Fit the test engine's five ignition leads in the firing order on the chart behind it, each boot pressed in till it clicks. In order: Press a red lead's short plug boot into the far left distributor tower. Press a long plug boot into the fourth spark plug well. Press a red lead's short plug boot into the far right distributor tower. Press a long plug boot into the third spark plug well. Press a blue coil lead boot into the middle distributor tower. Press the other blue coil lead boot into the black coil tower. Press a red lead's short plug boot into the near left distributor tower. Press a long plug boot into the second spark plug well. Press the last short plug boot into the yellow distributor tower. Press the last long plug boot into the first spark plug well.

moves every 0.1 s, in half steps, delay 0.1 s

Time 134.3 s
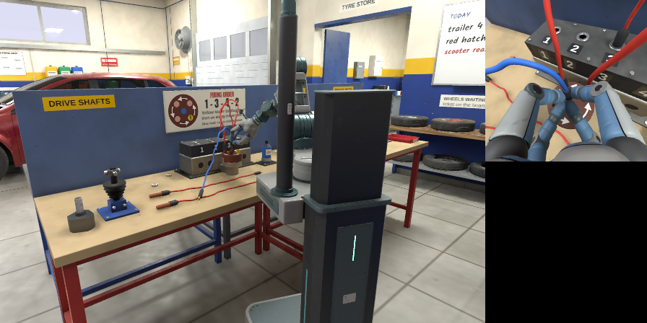C515 R488578650429567521568560542003t500486654i522500657m500508651r490500651e556486592

hold
R502504500
R502510498498502498500
R502512498t500513493i471500483m500486491r514500491
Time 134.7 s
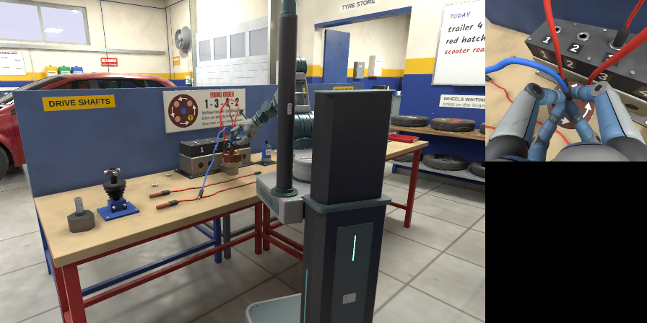C515 R489578650429567520568560542003t500486654i522500657m500508651r490500651e556486592

R500512500t500512493i472500484m500488492r513500492
R500512502t500511494i474500485m500489493r512500493
R500512500
R500512500
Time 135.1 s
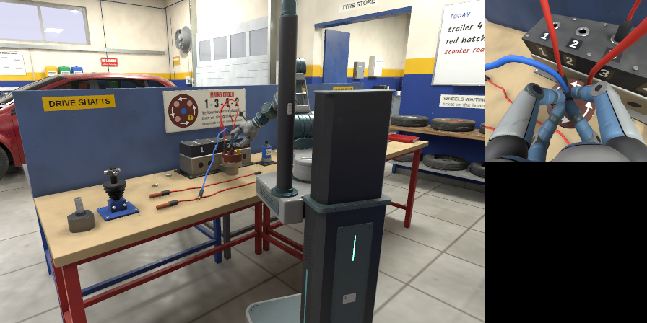C515 R488581650429568521569560541003t500486654i522500657m500508651r490500652e556487594

R500514500t500513493i471500483m500486491r515500491
R500516500t500516491i466500479m500482487r519500487
R500520500t500520488i461500474m500477483r524500483
R500518500t500522485i457500468m500473478r528500478
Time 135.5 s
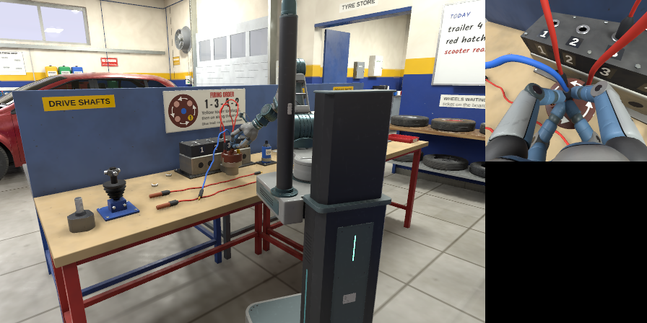C515 R488582650429567521569560541002t500486654i522500657m500508651r490500651e555488595

R502520500t500525482i454500463m500470473r531500473
R500524500t500527479i451500457m500467469r535500468
R500528500
R502530500t500527480i451500458
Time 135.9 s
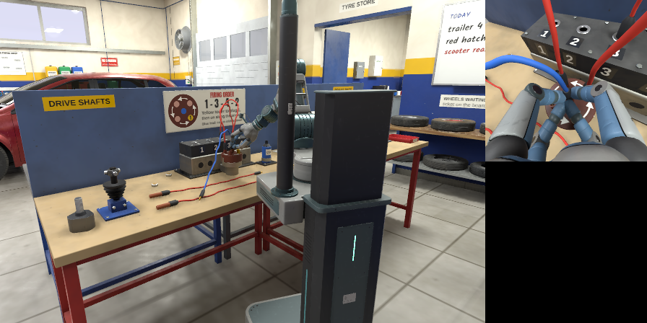C515 R488583650428566521568560542000t500487653i522500657m500506650r490500651e555488596

R500528500
R502532500
R502536500
R499502504500500500500
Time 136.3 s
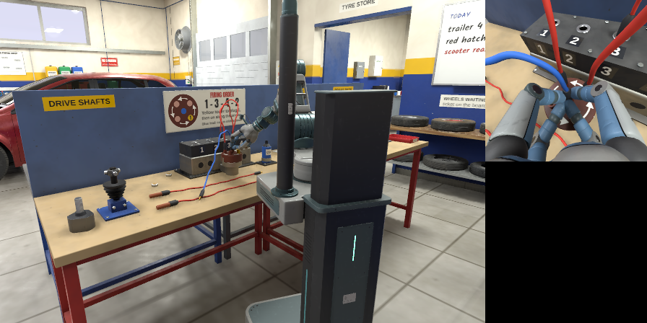C515 R488584650427565522567561542000t500487653i522500657m500506650r490500651e555489598

hold
hold
R498504502
hold
